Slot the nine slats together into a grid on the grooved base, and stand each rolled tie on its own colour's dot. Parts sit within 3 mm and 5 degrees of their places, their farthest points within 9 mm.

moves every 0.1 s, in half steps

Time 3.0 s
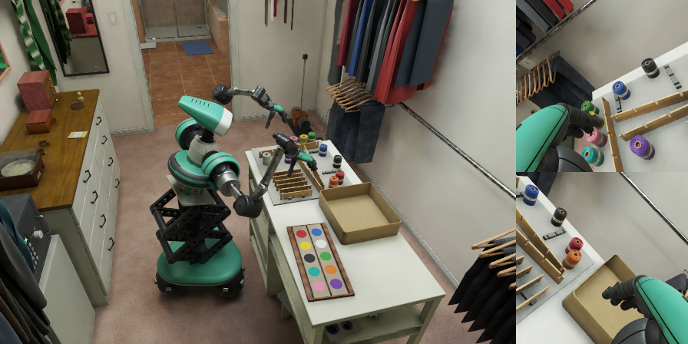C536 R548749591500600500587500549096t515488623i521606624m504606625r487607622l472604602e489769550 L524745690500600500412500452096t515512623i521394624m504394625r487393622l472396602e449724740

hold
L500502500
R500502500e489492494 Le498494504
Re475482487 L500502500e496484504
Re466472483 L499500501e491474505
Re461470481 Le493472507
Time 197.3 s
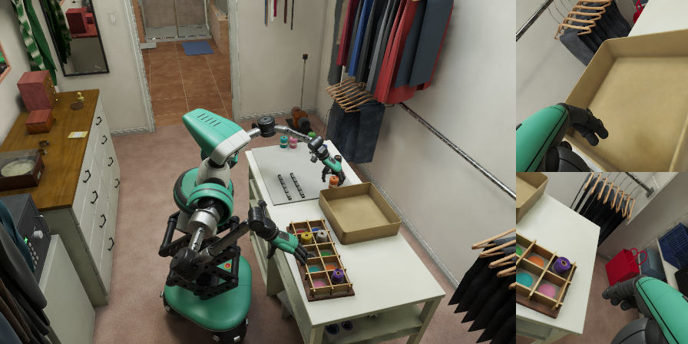C536 R524749464500600500600500499096t515488623i521606624m504606625r487607622l472604602e437756460 L593782614500600499406501534059t515490625i524416625m506416625r490460566l478461560e512745683

L550502600501480499500
L551504602501480499500
L551506602501480501500
L551510599500482500500
L549516596501484499500
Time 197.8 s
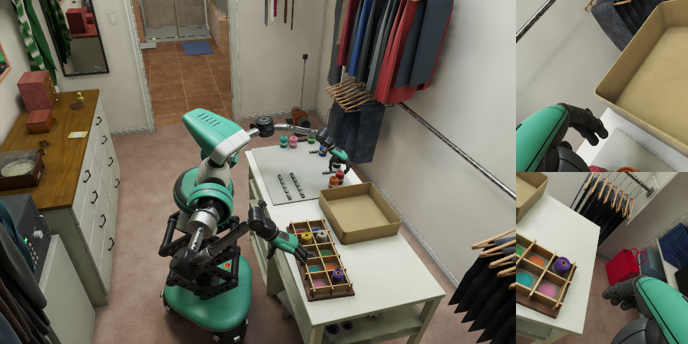C536 R524749464500600500600500499096t515488623i521606624m504606625r487607622l472604602e437756460 L606784640500600499402500518059t515490625i524416625m506416625r490460566l478461560e509747686

L542526586501486499500e501508501
L534532568500490500500
L522536542500494500500
L510532520501496499500
L503520506
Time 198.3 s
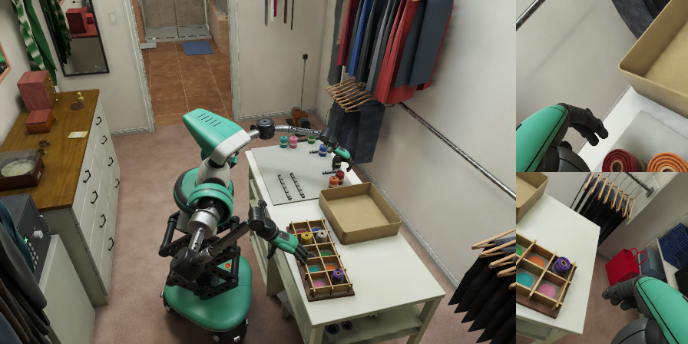C536 R524749464500600500600500499096t515488623i521606624m504606625r487607622l472604602e437756460 L613792652500600500401500511059t515490625i524416625m506416625r490460566l478461560e510750687

hold
hold
hold
L499506499
L499512499
L500522500
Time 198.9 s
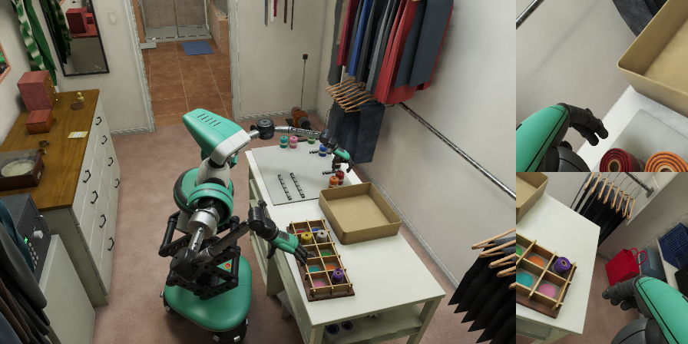C536 R524749464500600500600500499096t515488623i521606624m504606625r487607622l472604602e437756460 L613794652500600500401500511059t515490625i524416625m506416625r490460566l478461560e510751687

L500526500
L500528500
L500524500
L499518501
L499512501
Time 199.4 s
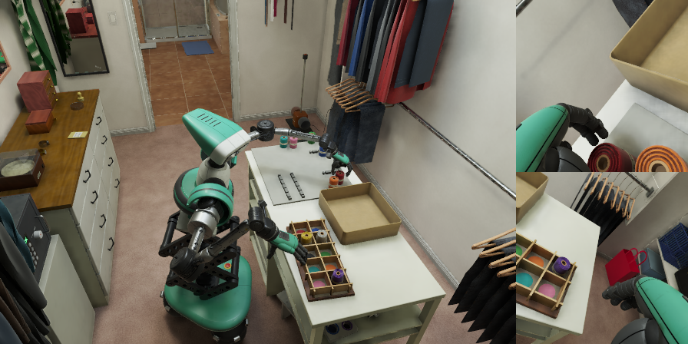C536 R524749464500600500600500499096t515488623i521606624m504606625r487607622l472604602e437756460 L613800652500600500401500511059t515490625i524416625m506416625r490460566l478461560e510754687

hold
hold
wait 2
Lt500496500i500503500m500503500
Lt500494500i500509500m500509500
Li500510500m500511500
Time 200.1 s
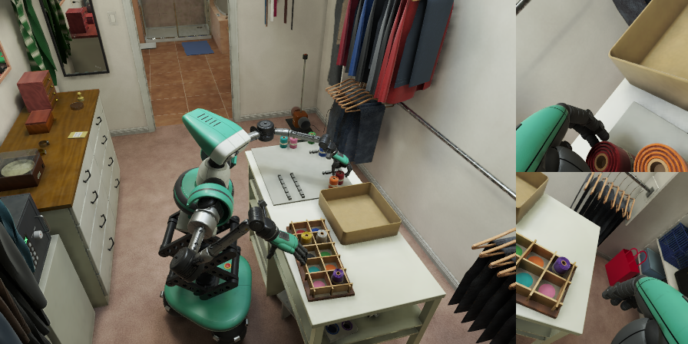C536 R524749464500600500600500499096t515488623i521606624m504606625r487607622l472604602e437756460 L613801652500600500401500511049t515486625i524422625m506422626r490460566l478461560e510754687

Lt500496500i500505500m500506500
Lt500496500i500503500m500503500
Lt500496500
Lt500499500i499500500
Lt500496499i500502500m500504499r500500499l500500499
Li500503500r500500498l500500497
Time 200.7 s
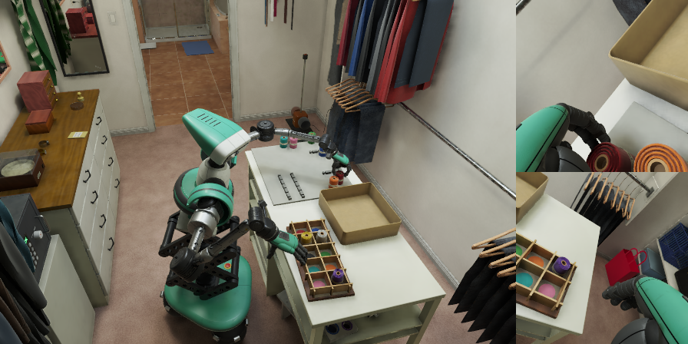C536 R524749464500600500600500499096t515488623i521606624m504606625r487607622l472604602e437756460 L613801652500600500401500511039t515481624i524427625m506427625r490460565l478461559e510754687

L500498500r500500497
L500492500t500497500i500502500m500503500l501500497
L500478500t500497500i500502500r500499498l501499498
L500458500
L499428499e503468495
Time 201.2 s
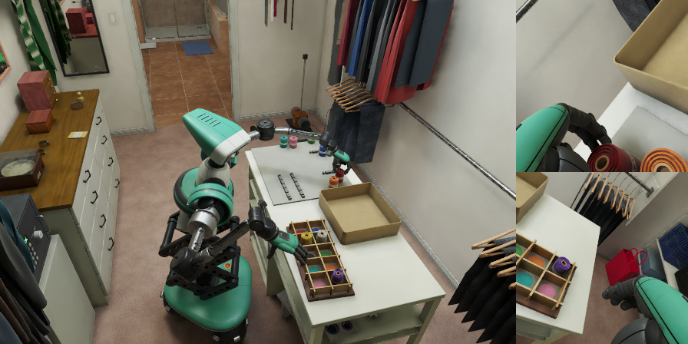C536 R524749464500600500600500499096t515488623i521606624m504606625r487607622l472604602e437756460 L613795652500600500401500510035t515479624i524429625m506429625r491459562l479460555e510753687

L499402496500502500500m500502500e500460492
L491390484500506500500l500500501e503458489
L479394468500508500500t500499500r499500501e502462490
L462416443500510500500l500501502e493464498
L449442419500512500500i500501500r500500502
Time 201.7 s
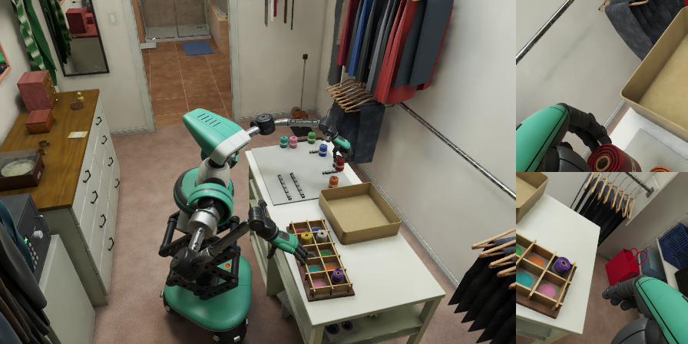C536 R524749464500600500600500499096t515488623i521606624m504606625r487607622l472604602e437756460 L607771643501600500401501517035t515480624i524429625m506430626r490459563l479460557e509743685

L440470406500514500500
L436490402499514501500l500500501
L436500402499514501500
L438500400500514503500e503492492
L436498399501516501500r500500501e506488486
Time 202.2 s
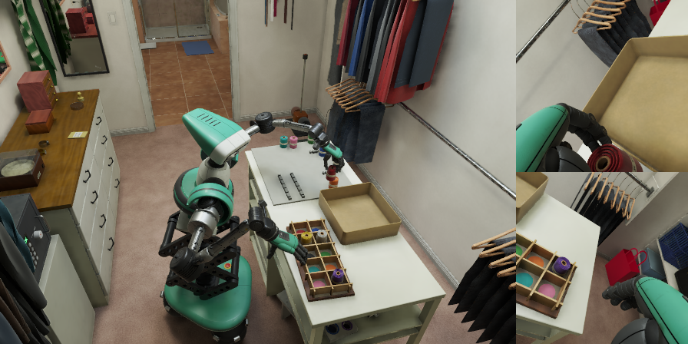C536 R524749464500600500600500499096t515488623i521606624m504606625r487607622l472604602e437756460 L591769618500600500404500529035t515480624i524430625m506430626r490459564l478461558e509740685

L436498399500516500500e510486481
L436500399499516501500e514488474
L438496400499516501500e516488470
L435500400500516500500e519490464
L436500399500514500500e518484460
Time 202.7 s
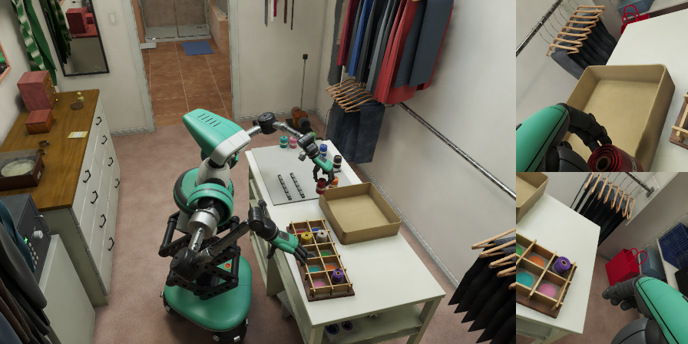C536 R524749464500600500600500499096t515488623i521606624m504606625r487607622l472604602e437756460 L575769592501600500409501542035t515480624i524430625m506430626r490459565l478461558e513737678

L436500399499514501500
L436502399499514501500
L436508402500514500500
L437516403500514500500
L441530408500514500500e518496439
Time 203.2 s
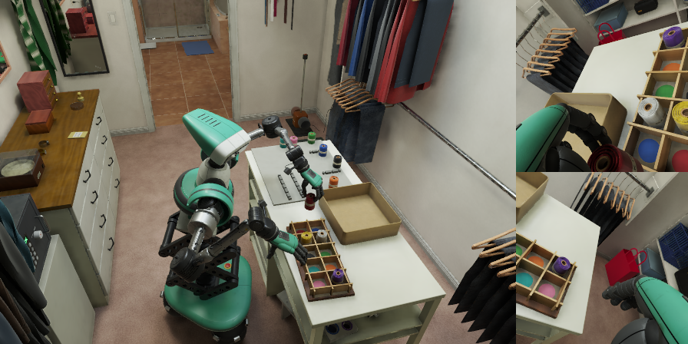C536 R524749464500600500600500499096t515488623i521606624m504606625r487607622l472604602e437756460 L558771566500600500415500553035t515480624i524430625m506430626r490459565l478461558e518734664

L447540416500512500500e515498441
L460546437499508501500
L472550460499506501500
L487542479
L493534490499502499500
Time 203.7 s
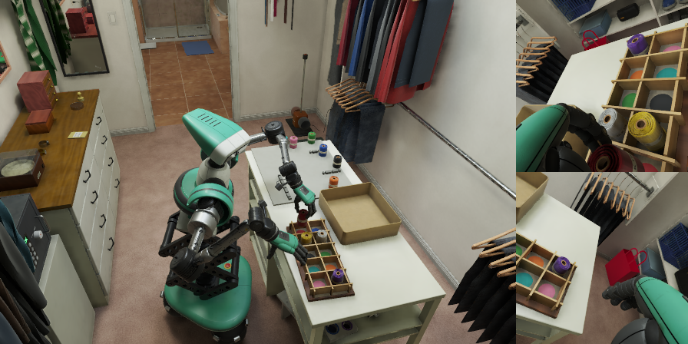C536 R524749464500600500600500499096t515488623i521606624m504606625r487607622l472604602e437756460 L551783553500600500419500558035t515480624i524430625m506430626r490459565l478461558e521737654

L497524497
L497518500500502500500
L499514501
L501510501
L501504501
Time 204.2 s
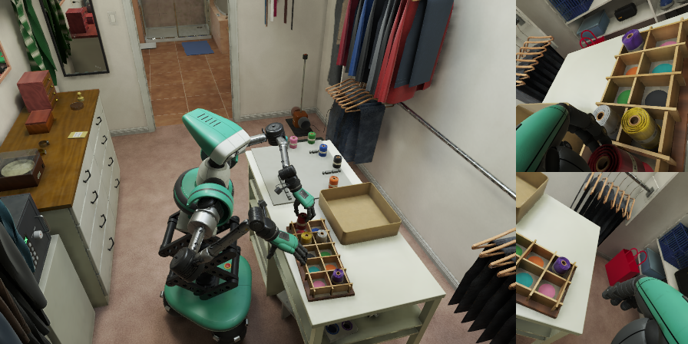C536 R524749464500600500600500499096t515488623i521606624m504606625r487607622l472604602e437756460 L550787553500600500419500559035t515480624i524430625m506430626r490459565l478461558e522739654

hold
hold
hold
hold
hold
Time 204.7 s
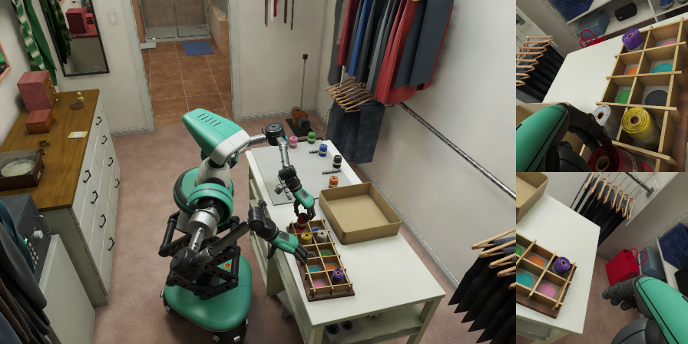C536 R524749464500600500600500499096t515488623i521606624m504606625r487607622l472604602e437756460 L550787553500600500419500559035t515480624i524430625m506430626r490459565l478461558e522739654

hold
hold
hold
L500506500500500497500
L500516500500500494500
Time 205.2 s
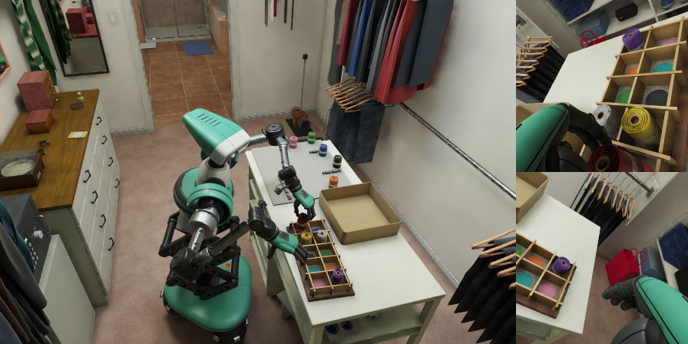C536 R524749464500600500600500499096t515488623i521606624m504606625r487607622l472604602e437756460 L551788553501600500419501559035t515480624i524430625m506430626r490459565l478461558e522739654

L500526500
L501530501
L500534500499500499500e501508501
L500536500
L500530500
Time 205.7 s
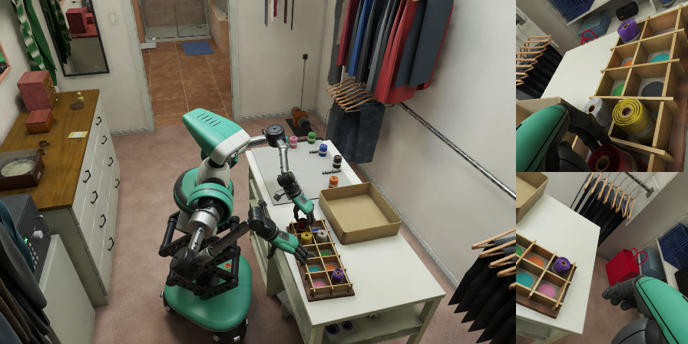C536 R524749464500600500600500499096t515488623i521606624m504606625r487607622l472604602e437756460 L551797553503600500419503559035t515480624i524430625m506430626r490459565l478461558e522742654

L499526501
L499516501
L499510501
hold
L500500500
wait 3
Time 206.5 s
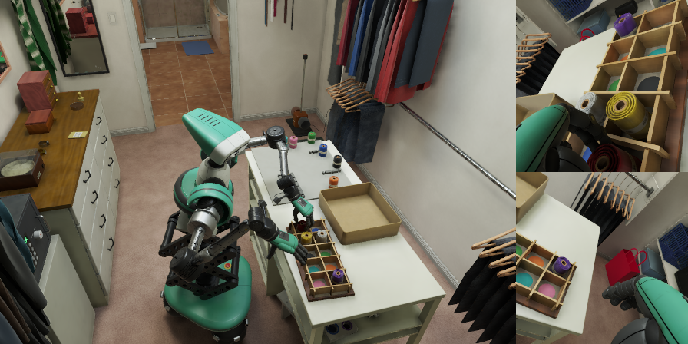C536 R524749464500600500600500499096t515488623i521606624m504606625r487607622l472604602e437756460 L551800553503600500419503559035t515480624i524430625m506430626r490459565l478461558e523744654

Lt500502500i500497500m500497500l500500501
Lt500507500i500491500m500491500r500500501
Lt500510500i500487500m500487500
Lt500509500m500489500
hold
hold
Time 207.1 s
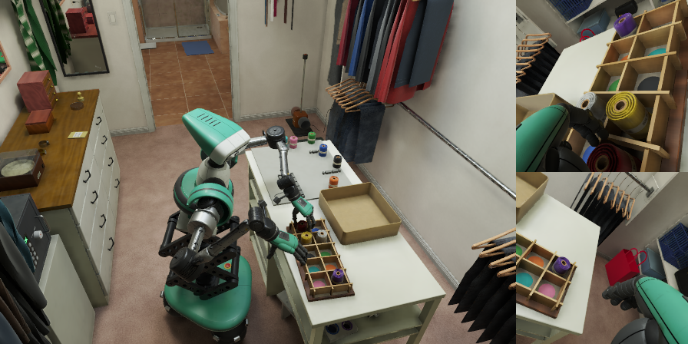C536 R524749464500600500600500499096t515488623i521606624m504606625r487607622l472604602e437756460 L551800553503600500419503559059t515490624i524416625m506416626r490459566l478461559e523744654

hold
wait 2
L500480500
L501458504
L507438523500494500500
L514432549500490500500
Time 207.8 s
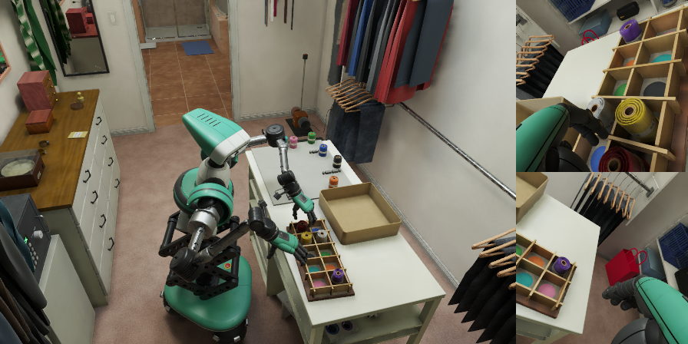C536 R524749464500600500600500499096t515488623i521606624m504606625r487607622l472604602e437756460 L551793555503600500418503558060t515491624i524416625m506416626r490459566l478461559e522741655

L523440579500488500500e478472563
L528458601501486501500e473484578
L532476611501484501500e469494582
L533486612501482501500e464502583
L532492614500480503500e462508577
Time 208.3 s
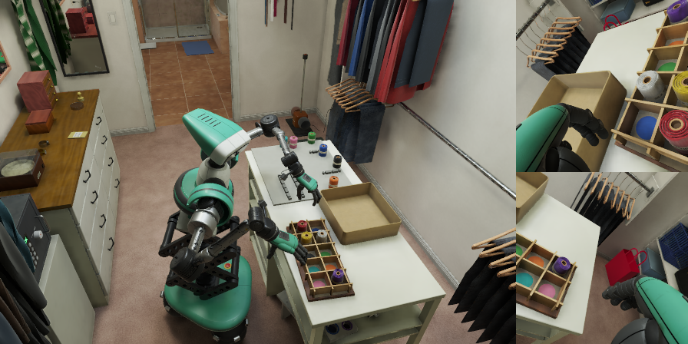C536 R524749464500600500600500499096t515488623i521606624m504606625r487607622l472604602e437756460 L559783580503600500411502546060t515491624i524416625m506416626r490459566l478461559e515738675

L532494614500480500500e456510577
L533498612500480500500e455512570
L533500612501480501500e456514561
L533502612501478501500e454514557
L533500612501478501500e453514553
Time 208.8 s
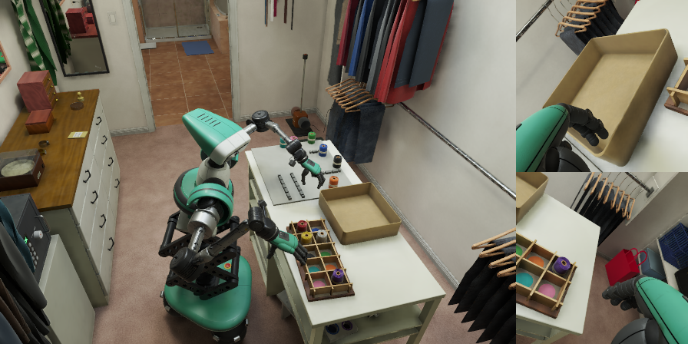C536 R524749464500600500600500499096t515488623i521606624m504606625r487607622l472604602e437756460 L567782609502600500404502529060t515491624i524416625m506416626r490459566l478461559e503741692

L533500612500478500500e455516546
L533498615500476500500e455510540
L532500614500476500500
L533498612501476501500
L533500612501476501500
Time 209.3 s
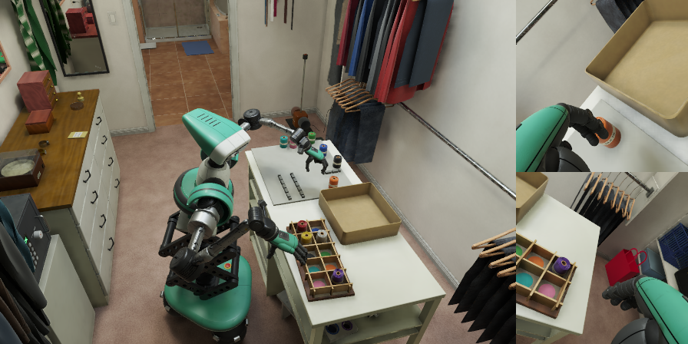C536 R524749464500600500600500499096t515488623i521606624m504606625r487607622l472604602e437756460 L576782639501600500400501509060t515491624i524416625m506416626r490459566l478461559e492745703

L535500614500478500500
L533500612500478500500
L532500614500478500500e479504513
L532498614501478499500e484500509
L533498612501478499500e491502505
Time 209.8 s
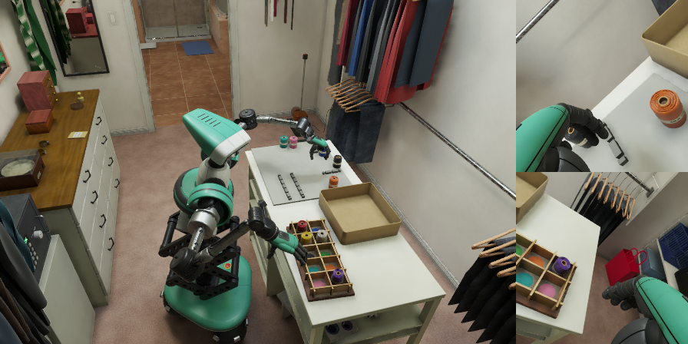C536 R524749464500600500600500499096t515488623i521606624m504606625r487607622l472604602e437756460 L584782668501600500401501489060t515491624i524416625m506416626r490459566l478461559e485747707

L533500612500478500500e499502501
L533502612500480500500
L533502612500480500500
L533504612501482499500
L533510612501482499500
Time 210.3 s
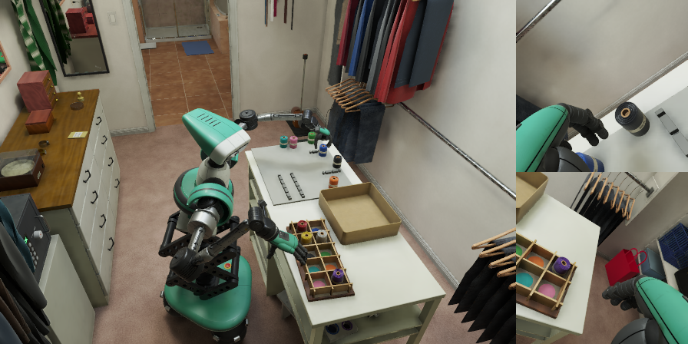C536 R524749464500600500600500499096t515488623i521606624m504606625r487607622l472604602e437756460 L593783698500600499404500471060t515491624i524416625m506416626r490459566l478461559e486748706

L532516611501484499500
L529524598501486499500e526498484
L524534581501488499500
L516536550501492499500
L507536523
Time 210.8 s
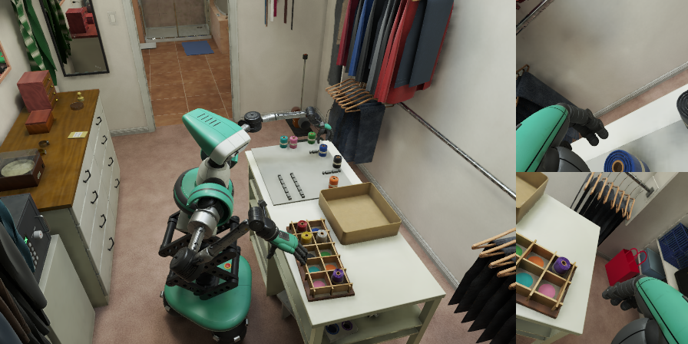C536 R524749464500600500600500499096t515488623i521606624m504606625r487607622l472604602e437756460 L600790720500600499408500460060t515491624i524416625m506416626r490459566l478461559e493749703

L503520506500498500500
hold
hold
hold
hold
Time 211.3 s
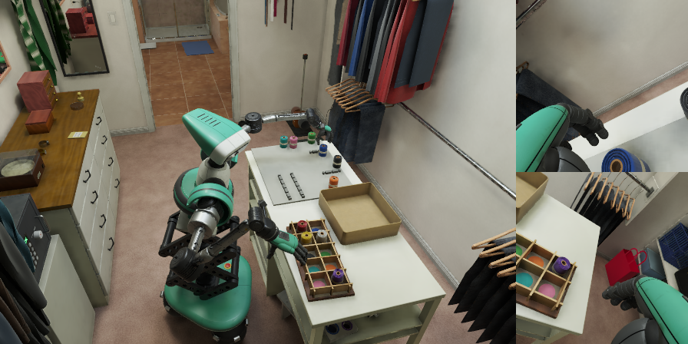C536 R524749464500600500600500499096t515488623i521606624m504606625r487607622l472604602e437756460 L600793721500600499409500459060t515491624i524416625m506416626r490459566l478461559e493750702

L501506499501500499500
L503514500
L500522500
L500526500
L500528500
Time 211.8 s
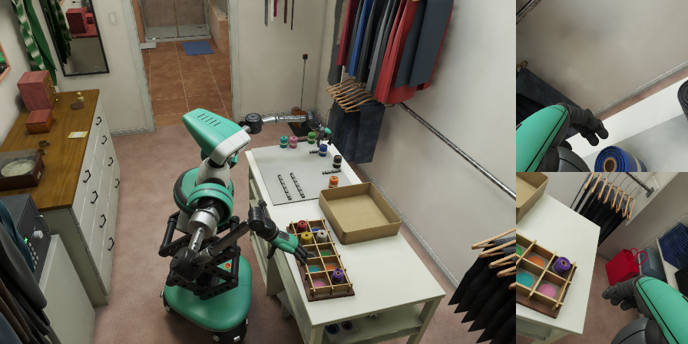C536 R524749464500600500600500499096t515488623i521606624m504606625r487607622l472604602e437756460 L600797721501600500409501459060t515491624i524416625m506416626r490459566l478461559e493751703

L500526500
L500520500
L500512500
hold
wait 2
Lt500493500i500506500m500506500
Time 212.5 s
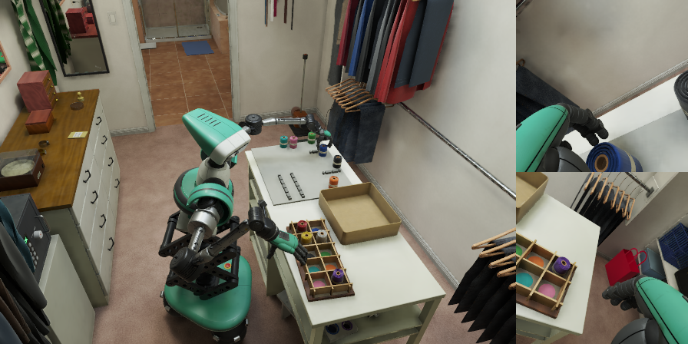C536 R524749464500600500600500499096t515488623i521606624m504606625r487607622l472604602e437756460 L601801721501600500409501459060t515491624i524416625m506416626r490459566l478461559e493753703

Li500511500m500511500
Li500505500m500506500
Lt500496500i500505500m500505500
Lt500496500
hold
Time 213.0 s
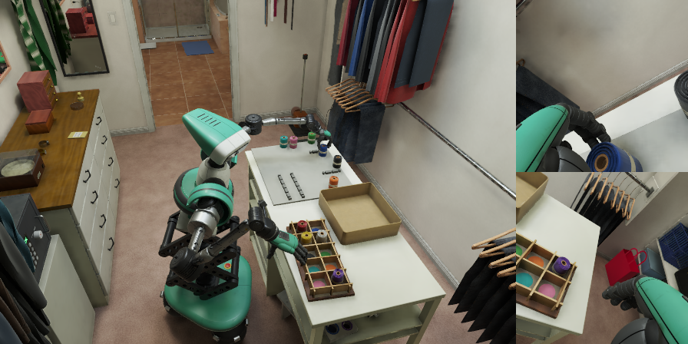C536 R524749464500600500600500499096t515488623i521606624m504606625r487607622l472604602e437756460 L601801721501600500409501459042t515483624i524426626m506426626r490459566l478461559e493753703

Li500502500m500503499
Lt500496500i500503500m500504499r500500498l501500499
Lm500504499r500500497l501500498
Lt500496499i499503499m500504499l500500497
Lr500500497
L500498500i500502500m500502500r499500499
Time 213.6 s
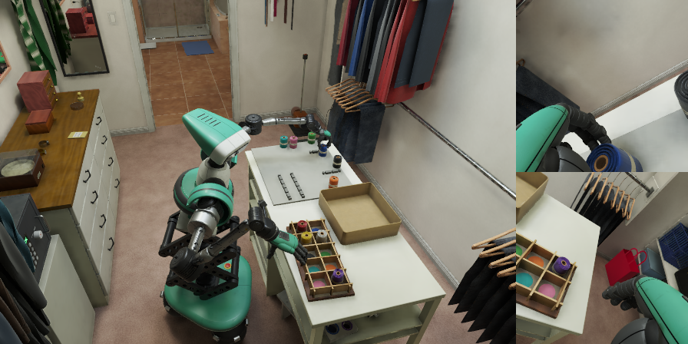C536 R524749464500600500600500499096t515488623i521606624m504606625r487607622l472604602e437756460 L601801721501600500409501459035t515479624i523430625m506430625r491459563l479460556e493753703

L500494500t500499500
L500490500r500500501l501500501
L500484500
L500480500r500500501
L500482500r500500501l500500501
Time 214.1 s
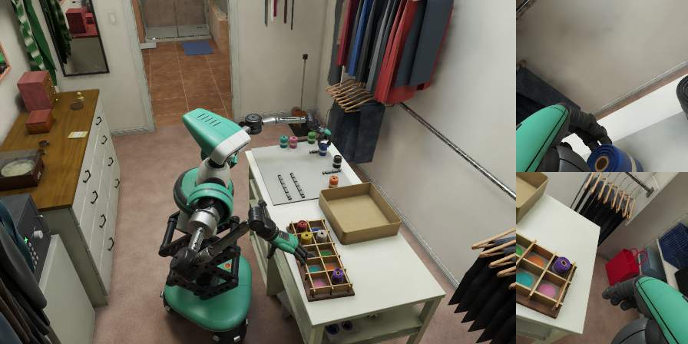C536 R524749464500600500600500499096t515488623i521606624m504606625r487607622l472604602e437756460 L601798721501600500409501459035t515480624i524430626m506430625r490459563l479461557e493752703

L499490499r500500501
Lr500500501l500500501
L499498501
hold
hold
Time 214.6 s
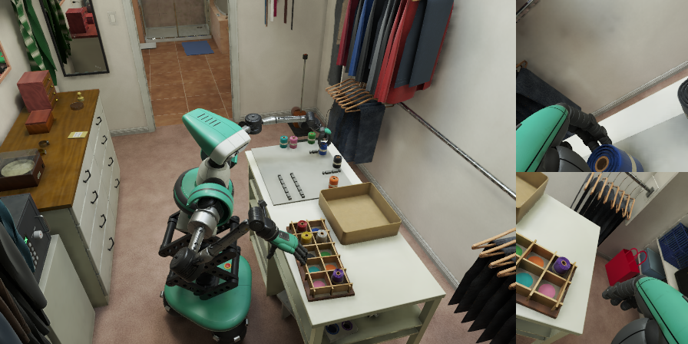C536 R524749464500600500600500499096t515488623i521606624m504606625r487607622l472604602e437756460 L600797721501600500409501459035t515480624i524430626m506430625r490459564l479461558e493752703

hold
Lr500500501
L499490499
L500472497501502501500
L500446492500506500500
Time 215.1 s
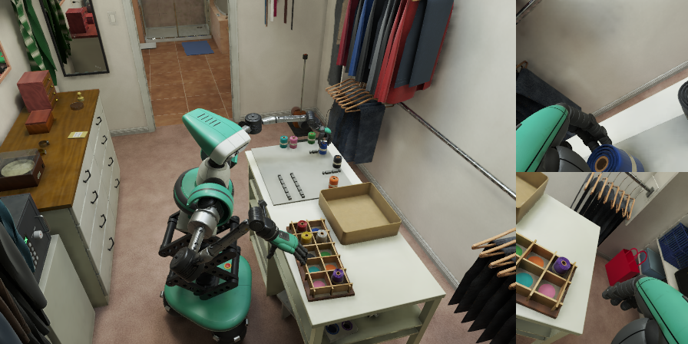C536 R524749464500600500600500499096t515488623i521606624m504606625r487607622l472604602e437756460 L600795721501600500408501460034t515480624i524430626m506430625r490460565l479461558e493751703

L498422480500508500500
L492410461500512500500
L488410438500514500500e489468502
L483426418500516500500
L481442404500516500500
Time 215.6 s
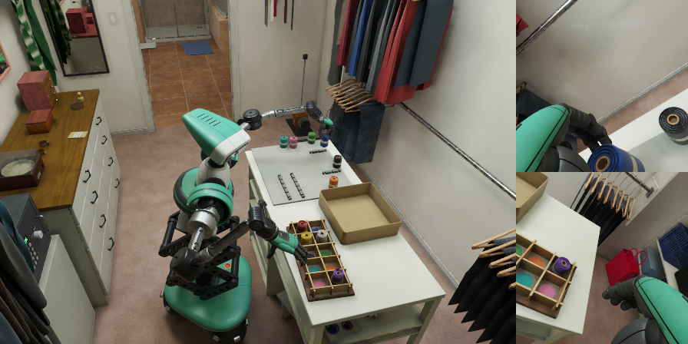C536 R524749464500600500600500499096t515488623i521606624m504606625r487607622l472604602e437756460 L598775709501600500405501470034t515480624i524430626m506430625r490460565l479461558e491745703

L479462395500516500500
L479474390500518500500
L478486388499520501500e499494501
L478494385499520501500e501492499
L478498385499520501500e506490495
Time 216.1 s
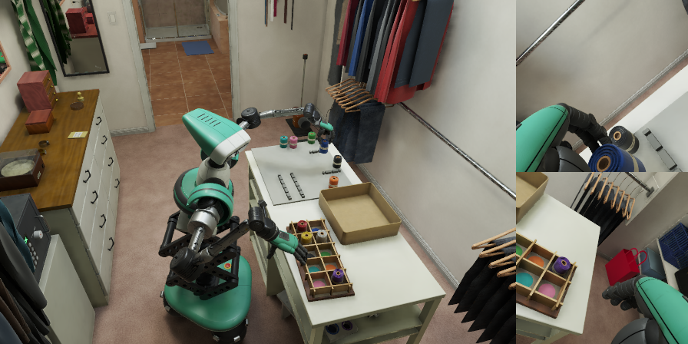C536 R524749464500600500600500499096t515488623i521606624m504606625r487607622l472604602e437756460 L593768681501600500401502485034t515480624i524430626m506430625r490460565l479461558e490743704

L478498385500520500500e510492491
L478498388500522500500e515492489
L478500388499522501500e519494485
L478500385499522501500e522492480
L478500385500522500500e525490477
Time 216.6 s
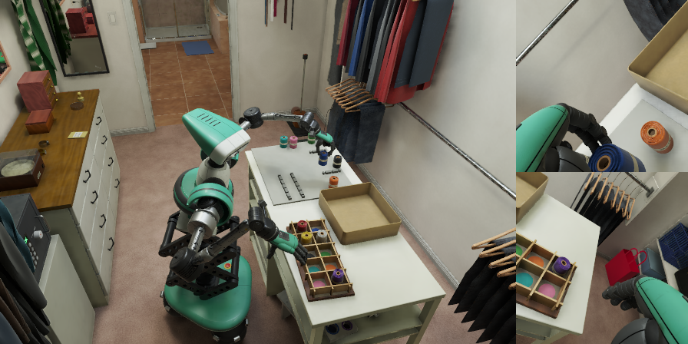C536 R524749464500600500600500499096t515488623i521606624m504606625r487607622l472604602e437756460 L587769651501600500400501504034t515480624i524430626m506430625r490460565l479461558e494741700

L478498385500522500500e528488475
L476498387499522499500e531488469
L476498387497522500500e533486465
L478498388499522501500
L479496387500522500500
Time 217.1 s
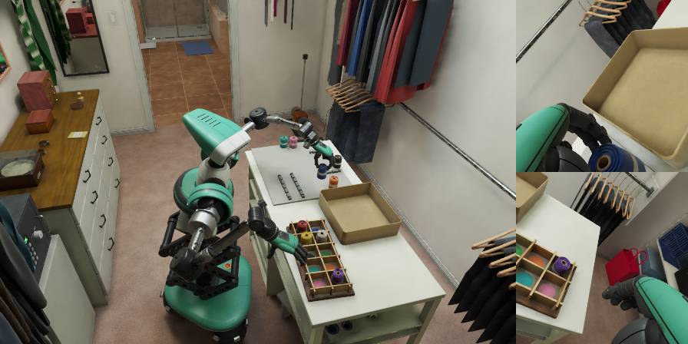C536 R524749464500600500600500499096t515488623i521606624m504606625r487607622l472604602e437756460 L581768622501600500403501524034t515480624i524430626m506430625r490460565l479461558e502738692

L479500387500520500500
L476500387499520499500e537488448
L476500387499520499500e536486444
L476500387499520499500e535486437
L478504388499518501500e535492431
